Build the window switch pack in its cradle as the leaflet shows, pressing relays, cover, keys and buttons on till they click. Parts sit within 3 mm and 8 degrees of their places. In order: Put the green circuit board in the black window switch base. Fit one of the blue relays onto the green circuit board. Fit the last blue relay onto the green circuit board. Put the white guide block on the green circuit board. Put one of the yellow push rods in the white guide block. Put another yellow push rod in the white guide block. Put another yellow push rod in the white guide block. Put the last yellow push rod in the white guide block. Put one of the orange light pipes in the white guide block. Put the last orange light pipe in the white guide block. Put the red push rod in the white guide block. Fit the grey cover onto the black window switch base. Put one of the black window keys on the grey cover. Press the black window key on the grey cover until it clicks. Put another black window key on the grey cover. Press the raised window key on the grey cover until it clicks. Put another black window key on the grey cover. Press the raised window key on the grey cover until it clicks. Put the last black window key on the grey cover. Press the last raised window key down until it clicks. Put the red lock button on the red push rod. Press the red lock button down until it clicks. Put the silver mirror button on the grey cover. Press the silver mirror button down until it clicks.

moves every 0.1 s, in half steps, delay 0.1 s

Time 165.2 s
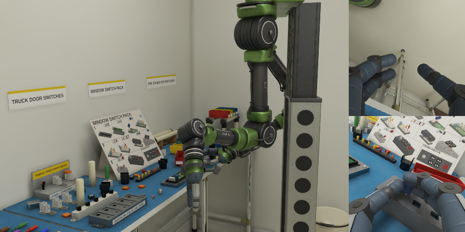C509 R532628704401508509505457590003t500488645i512503644m488513647e653559707 L515623541500600500504500400029t500524645i512477646m488477646e581579610

hold
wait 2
R500502500
R500504500
hold
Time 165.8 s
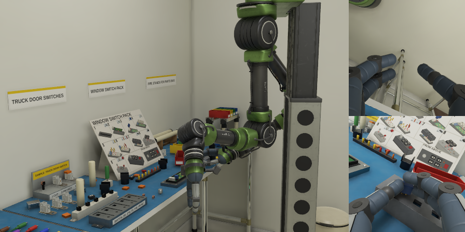C509 R532629704401509509505456590003t500488645i512503644m488513647e652560707 L515623540500600500504500400029t500524645i512477646m488477646e581579611

hold
hold
R502502500
hold
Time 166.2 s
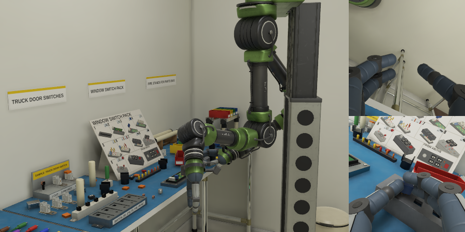C509 R532629704401509509505456590003t500488645i512503644m488513647e652560708 L515623540500600500504500400029t500524645i512477646m488477646e581579611

hold
R500502502t500504498m500493497
Rt500501499m500498499
Rt500499500i500501500m500501500
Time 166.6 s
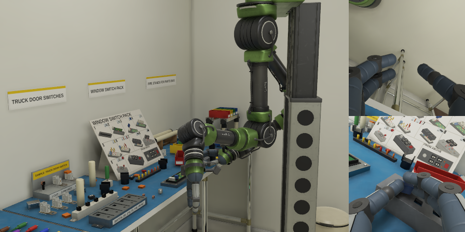C509 R532629704401508509505456590003t500488645i512503644m488513647e652560707 L515623540500600500504500400029t500524645i512477646m488477646e581579611

Rt500498500i500503500m500502500
Rt500496500i500504500m500503500
Rt500495500i500505500m500504499
Rt500494500i500510501
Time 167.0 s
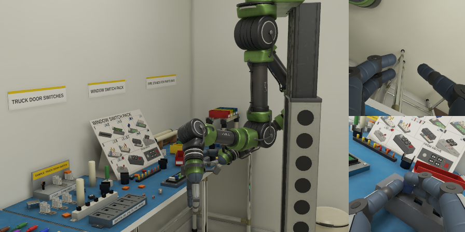C509 R532629704401509509505456590008t500486645i512505644m488516647e652560706 L515623540500600500504500400029t500524645i512477646m488477646e581579611

Rt500497501i500510502m500502500
Ri500509502
hold
hold
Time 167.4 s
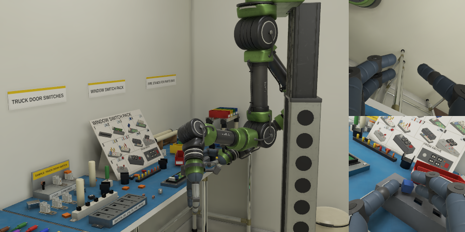C509 R532629704401509509505456590019t500481646i512515646m488519647e652560706 L515623540500600500504500400029t500524645i512477646m488477646e581579611

hold
hold
hold
R504496499
R508490499
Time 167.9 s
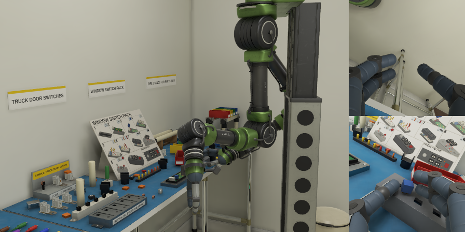C509 R532629704401509509505456590020t500481646i512518646m488519647e652560706 L515623540500600500504500400029t500524645i512477646m488477646e581579611

R514482500
R514472500
R511458498
R505448497502500502500
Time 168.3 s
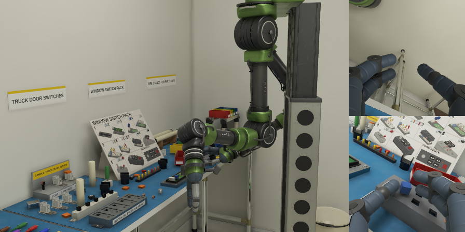C509 R533627704401509509505456590020t500481646i512518646m488519647e654558705 L515623541500600500504500400029t500524645i512477646m488477646e581579611

R495442493507494505500
R490444486514490511500
R485452479524484516500
R482460473529478519500m500499500
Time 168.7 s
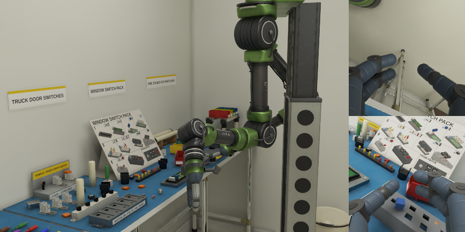C509 R533617703400506507504453588020t500481646i512518646m488519647e659555709 L515623541500600500504500400029t500524645i512477646m488477646e581579611

R480468474531478519500
R481470470531476519500
R483474467533476520500
R485474469533476522500
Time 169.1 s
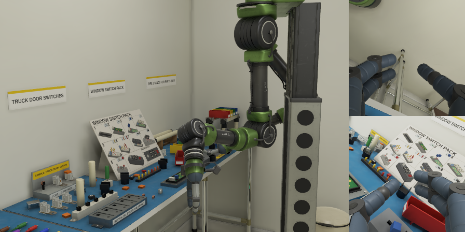C509 R530610698400494494499438578020t500481646i512518646m488518647e657556708 L515623540500600500504500400029t500524645i512477646m488477646e581579611

R489476470533476522500
R489478470531476519500
R491480468531476519500
R491482468531476519500
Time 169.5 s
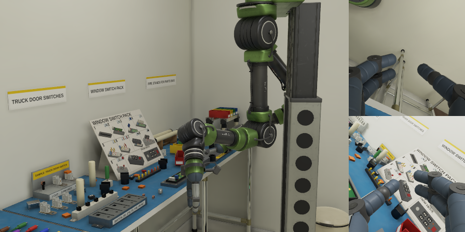C509 R528606692404484477497423563020t500481646i512518646m488518647e655558707 L515623541500600500504500400029t500524645i512477646m488477646e581579611

R495484469533478520500
R495488469533478520500
R497490471533476522500
R497490471531476521500
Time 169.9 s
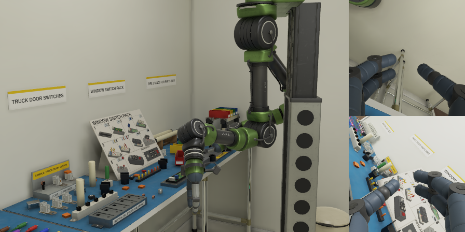C509 R527603685411480460500411546020t500481646i512518646m488518647e653560709 L515623540500600500504500400029t500524645i512477646m488477646e581579611

R498492473533476520500
R500494474533476520500
R502498476533476520500
R502500476531476519500
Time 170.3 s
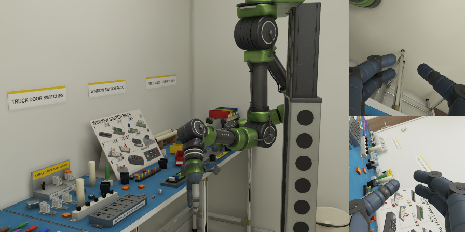C509 R526601680421479443506404527020t500481646i512518646m488518647e650562708 L515623540500600500504500400029t500524645i512477646m488477646e581579611

R504502478532478517500
R503504480534478518500
R505506483534476518500
R505508483534476518500
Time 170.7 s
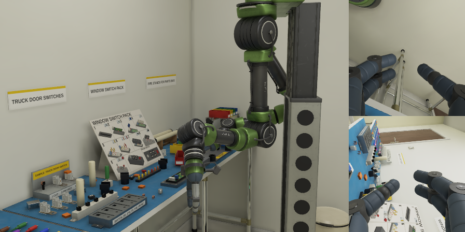C509 R527602676431482430513402511020t500481646i512518646m488518647e647563709 L515623540500600500504500400029t500524645i512477646m488477646e581579611

R506510487534476518500
R504512488534476518500
R506512491534476518500
R505514493534476518500
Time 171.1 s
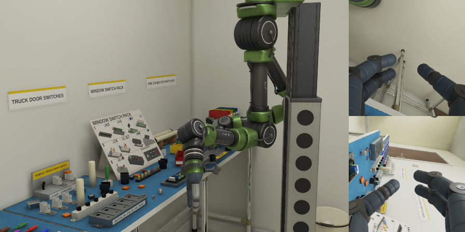C509 R528603673444492418524403493020t500481646i512518646m488518647e645565709 L515623540500600500504500400029t500524645i512477646m488477646e581579611

R505516497534476518500
R504518499534476516500
R506518503534476516500
R505518505534476516500
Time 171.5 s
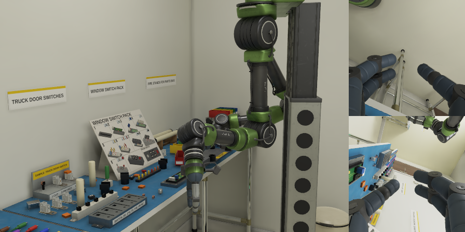C509 R529607671459506409538411477020t500481646i512518646m488518647e642567709 L515623540500600500504500400029t500524645i512477646m488477646e581579611

R505520509534476516500
R502520511536476514500
R502520514536476514500
R503520517534476514500
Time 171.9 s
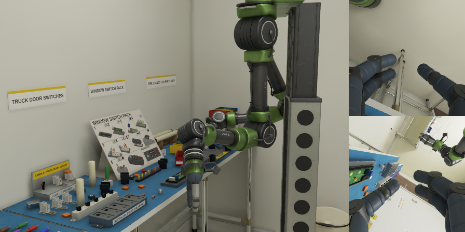C509 R530610672470520407549420467020t500481646i512518646m488518647e639568710 L515623540500600500504500400029t500524645i512477646m488477646e581579611

R503522521534476514500
R500522524536476512500
R499520528537476510500
R499518530537476510500
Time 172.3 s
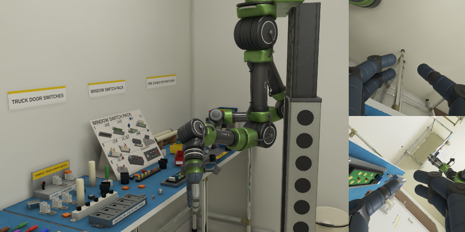C509 R531615676483541410563435458020t500481646i512518646m488518647e636570710 L515623540500600500504500400029t500524645i512477646m488477646e581579611

R498518534537476510500
R498516536537476510500
R497514540537476510500
R495512544537476508500
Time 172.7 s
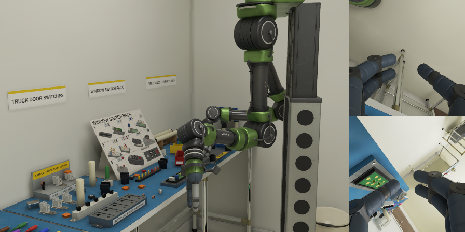C509 R530619681491558419572447455020t500481646i512518646m488518647e633571711 L515623540500600500504500400029t500524645i512477646m488477646e581579611

R494512548537476508500
R494510550537478506500
R493506552537478506500
R493504554538478504500
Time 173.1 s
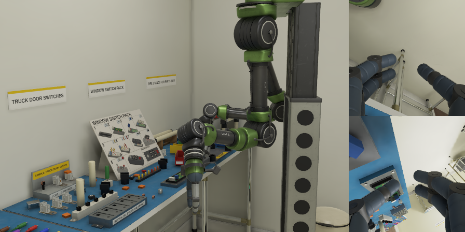C509 R530622690500576436582463456020t500481646i512518646m488518647e630573711 L515623540500600500504500400029t500524645i512477646m488477646e581579611

R493502556538478504500
R493500554536480504500
R495498544528484503500
R497498532520488501500
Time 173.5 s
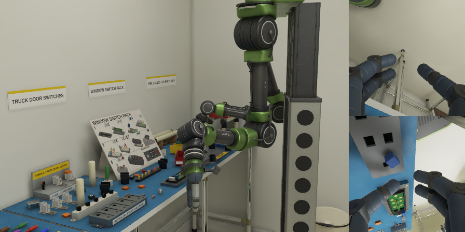C509 R528623699504588453588474460020t500481646i512518646m488518647e627574712 L515623540500600500504500400029t500524645i512477646m488477646e581579611

hold
R501500508506498501500
hold
hold
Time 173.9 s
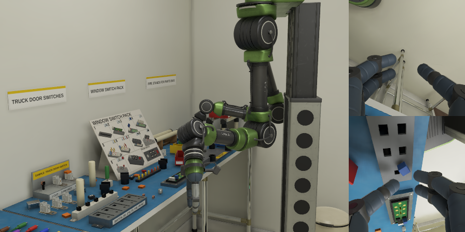C509 R528623705507593463591479463020t500481646i512518646m488518647e626574712 L515623540500600500504500400029t500524645i512477646m488477646e581579611

hold
hold
hold
R502500498
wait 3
R502510500500498500500
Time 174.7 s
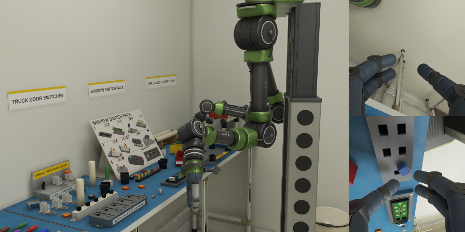C509 R528623705506593464591480463020t500481646i512518646m488518647e626574712 L515623540500600500504500400029t500524645i512477646m488477646e581579611

R502520500500496500500
R502528500
R502526500
R502516500
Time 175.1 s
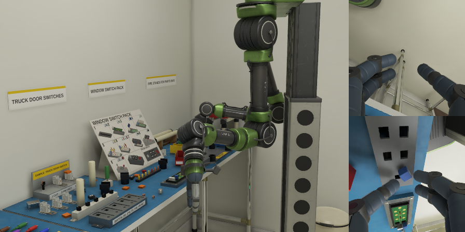C509 R528626705507593464591480465020t500481646i512518646m488518647e626574712 L515623540500600500504500400029t500524645i512477646m488477646e581579611

hold
hold
hold
Rt500506500i500496501m500494500
hold
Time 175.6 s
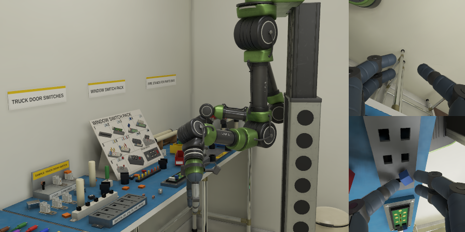C509 R528628705507593464591480465020t500481646i512518646m488518647e626574712 L515623540500600500504500400029t500524645i512477646m488477646e581579611

Rt500506500i500495500m500494500
Rt500506500i500494500m500494500
Rt500506500i500494500m500494500
Rt500501499i500499499m500494499
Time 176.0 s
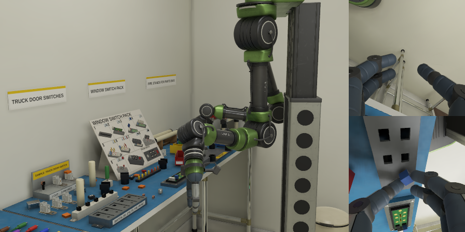C509 R528628705507593464591480465007t500488646i512514648m488511647e626574712 L515623540500600500504500400029t500524645i512477646m488477646e581579611

Rt500503498i500496498m500498499
Rt500513494i500488495m500492496
Rt500523488i500480491m500486492
Rt500529483i500474487m500481489
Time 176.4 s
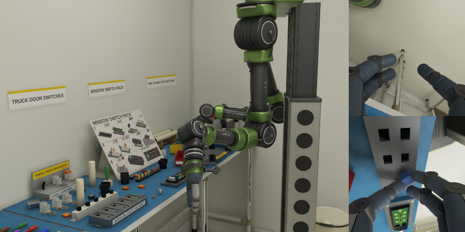C509 R528628705507593464591480465003t500489645i512514647m488506646e626574712 L515623540500600500504500400029t500524645i512477646m488477646e581579611

R497494495t500526484i500472486m500485492
R492484487t500523486i500470486m500488494
R484478475500502498500t500522487i500470485
R478482464499506496500
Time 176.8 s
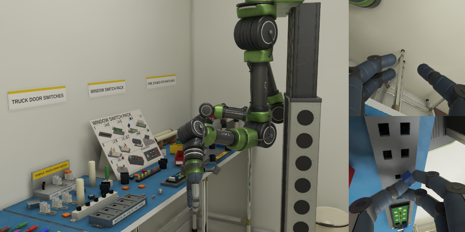C509 R527626703507593464591479465000t500494644i512515648m488498642e625575712 L515623540500600500504500400029t500524645i512477646m488477646e581579611

R469490454497512491500
R464496447496522487500
R456498436497528483500
R446500422495534481500
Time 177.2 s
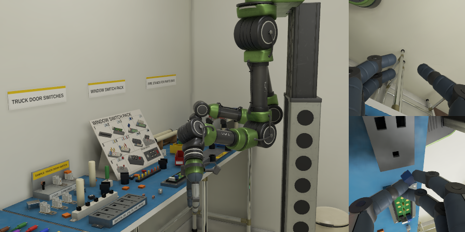C509 R521625695509592462586474457000t500494644i512515648m488498642e618577716 L515623541500600500504500400029t500524645i512477646m488477646e581579611

R436500408495534479500
R434500400495536479500
R432500399495534479500
R433500402495536479500
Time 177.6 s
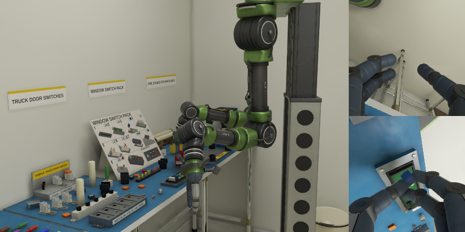C509 R512625681512590458573463443000t500494644i512515648m488498642e600579716 L515623541500600500504500400029t500524645i512477646m488477646e581579611

R440500411495534479500
R453502427495534481500t500522488i500469484
R463504441497528483500
R468506450498520489500
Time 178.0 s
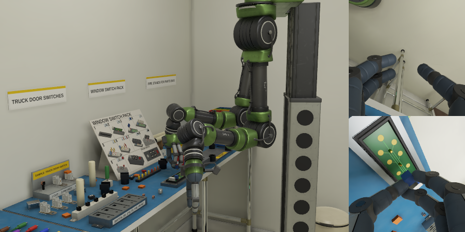C509 R500626663514587452551452429000t500494644i512515648m488498642e582579709 L514623540500600500504500400029t500524645i512477646m488477646e581579611

R473510457497510493500
R479516468498504498500
R487518480
hold
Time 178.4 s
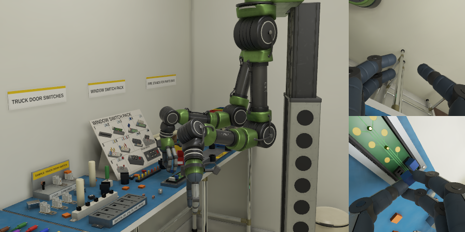C509 R495627656515586451545450426000t500493644i512515648m488498642e574577705 L515623540500600500504500400029t500524645i512477646m488477646e581579611

hold
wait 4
R502498502t500521488i500468483
hold
hold
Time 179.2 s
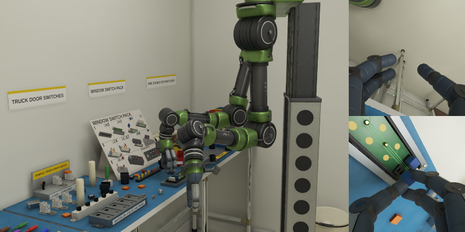C509 R494629655515586451545450426000t500493644i512515648m488498642e573576704 L515623540500600500504500400029t500524645i512477646m488477646e581579611

R501500504500498500500
R501502504500494500500
R499502504498492500500
R499502504
hold
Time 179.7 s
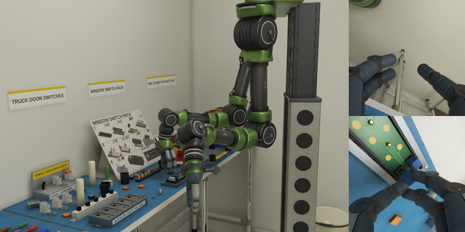C509 R494629655516585451547449428000t500493644i512515648m488498642e572576704 L515623540500600500504500400029t500524645i512477646m488477646e581579611

R502500502500498502500
hold
hold
R502498500500500500500t500520489i500468482
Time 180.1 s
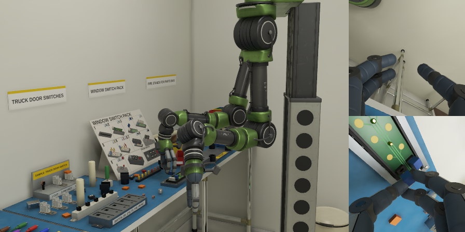C509 R494629655516585451548449428000t500493644i512515648m488498642e572576704 L515623540500600500504500400029t500524645i512477646m488477646e581579611

hold
R502502500498496500500
R502506500498492500500
R502506500498492500500
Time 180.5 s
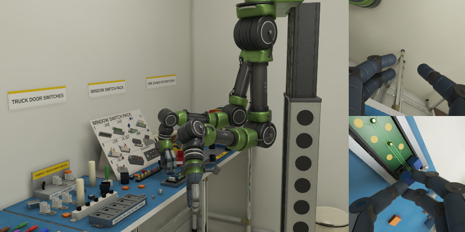C509 R494630655517585450549449429000t500493644i512515647m488498642e572576704 L515623540500600500504500400029t500524645i512477646m488477646e581579611

R500504500
R502504500
R502504500
R504506501
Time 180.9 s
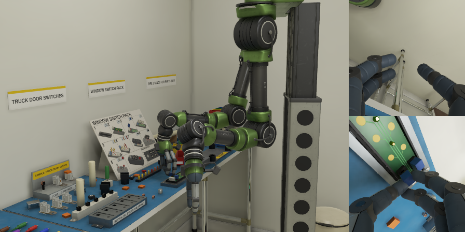C509 R494631655519585450551448431000t500493644i512515647m488498642e572576704 L515623540500600500504500400029t500524645i512477646m488477646e581579611

R504506503
R504508503
R504508501
R506510501
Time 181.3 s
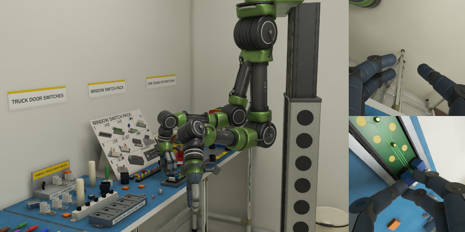C509 R494632655519585450551448431000t500493644i512515647m488498642e572576704 L515623540500600500504500400029t500524645i512477646m488477646e581579611

R506512501
R506514501
R508516501
R508516501t500520490i500467482m500490494
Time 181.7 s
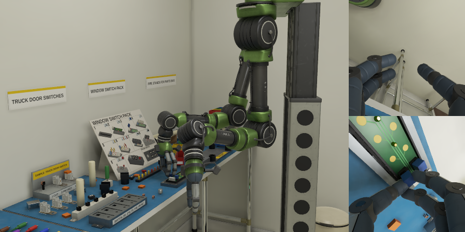C509 R494632655519585450551448431000t500493644i512515647m488498642e572576704 L515623540500600500504500400029t500524645i512477646m488477646e581579611

R508518501
R508520501t500525484i500473488
R510522502
hold
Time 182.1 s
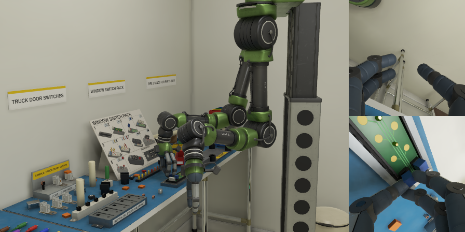C509 R493633655519584450551448431000t500494643i512516646m488498642e571576704 L515623540500600500504500400029t500524645i512477646m488477646e581579611

R510520502
hold
hold
R510514502
R508510501
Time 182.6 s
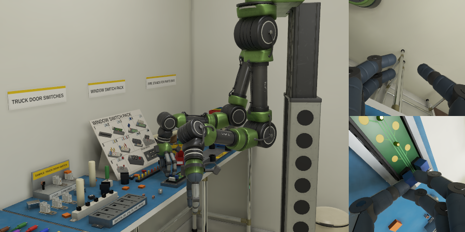C509 R493633655519584449550447432000t500495643i512517646m488498642e571576704 L515623540500600500504500400029t500524645i512477646m488477646e581579611

R506508501
R506504501
R504502501
R504500501
hold
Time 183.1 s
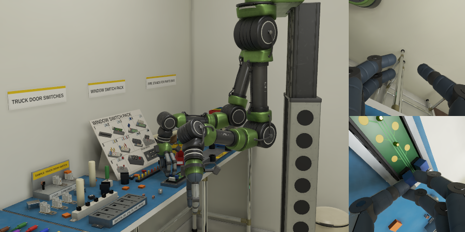C509 R493633655519584450550448431000t500495643i512516646m488498642e571576704 L515623540500600500504500400029t500524645i512477646m488477646e581579610

hold
hold
R504500501505504507500
R506500501510506514500
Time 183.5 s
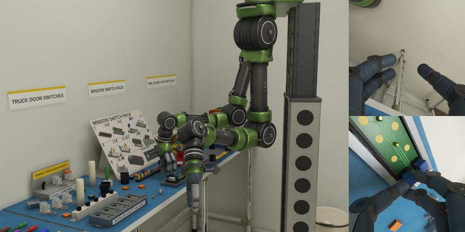C509 R493633655519585450551448431000t500495643i512516647m488498642e571576704 L515623540500600500504500400029t500524645i512477646m488477646e581579611

R508500499513508518500
R508502499511510518500
R506504501508508512500
R506508501
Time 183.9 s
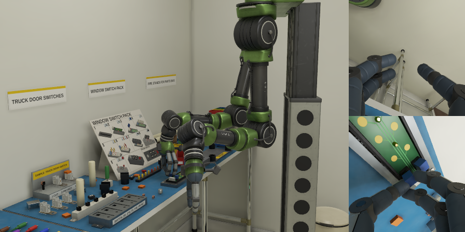C509 R494632655509589455552457426000t500495643i512516647m488498642e575577705 L515623540500600500504500400029t500524645i512477646m488477646e581579611

R506510501
R506512501t500522487
R506514501
R508516501
